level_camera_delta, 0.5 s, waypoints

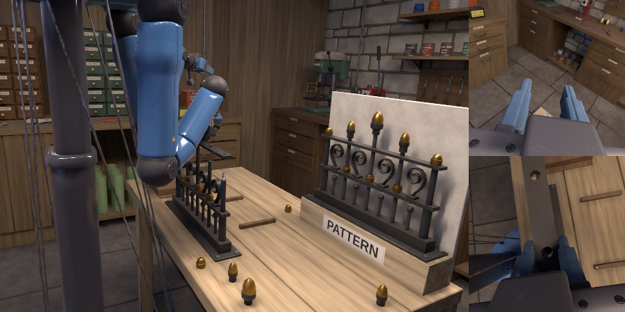R -112 263 1187, -26 83 50, 89 0 47, 30. L -125 48 1688, 45 29 85, 88 0 -47, 40. Base. Camera 573, 1 25 97, 100 -3 0

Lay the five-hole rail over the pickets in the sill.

R499507501500500500470 L499499499 B499500500
